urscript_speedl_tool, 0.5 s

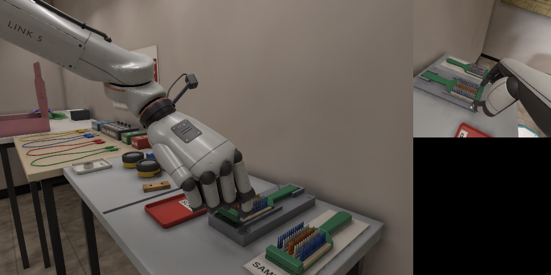R 34 226 436, 27 93 23, 63 0 -78, 32, tips 22 29 177, 21 102 178, 9 64 89, -15 61 79, -31 60 73. Camera 285, 0 22 98, 100 2 0

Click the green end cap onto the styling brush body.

speedl(in_tool([-0.004, -0.001, 0.011, 0.01, 0.00, -0.02]), a=5)
rq_move(223)
set_thumb([-0.002, 0.002, 0.000])
set_index([0.000, 0.000, 0.000])
set_middle([0.000, 0.000, 0.000])
set_ring([0.000, 0.000, 0.000])
set_little([0.000, 0.000, 0.000])
